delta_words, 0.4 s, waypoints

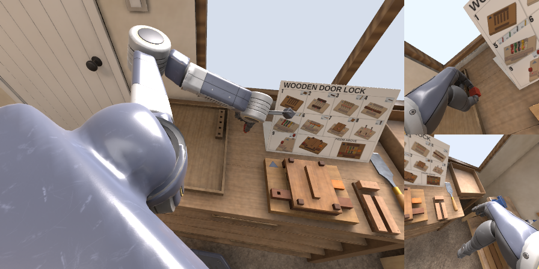R 542 313 22, 0 100 0, 81 0 59, 96, tips 15 -12 123, 21 106 124, 4 106 125, -13 107 122, -28 104 102. L 176 508 476, 1 100 5, -13 5 -99, 6, tips 16 -33 124, 16 -63 125, 7 -45 63, -10 -43 56, -22 -42 51. Base. Head 54 49. Camera 643, 0 76 65, 100 0 0

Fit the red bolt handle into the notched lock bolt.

R right 0 tipaway 0t500500500 L right 58 near 156 tipaway 0 close 6t506460478i508540477m500500500r500500500l501500500 B500500500 E499500
